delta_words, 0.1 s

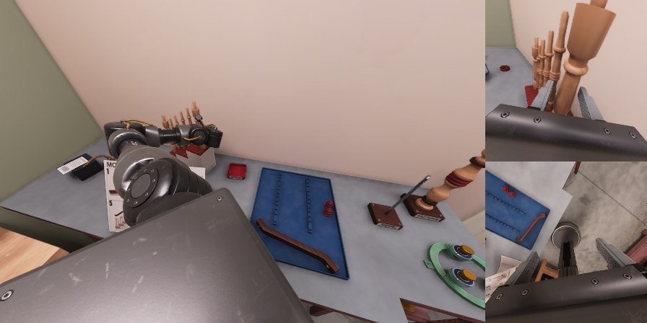R 395 193 20, 0 100 0, 50 0 -87, 110. L -235 453 761, -52 26 82, 84 -1 53, 48. Base. Head 60 42. Camera 758, 0 67 74, 100 0 0

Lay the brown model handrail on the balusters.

R right 0 L right 6 up 3 near 9 B500500500
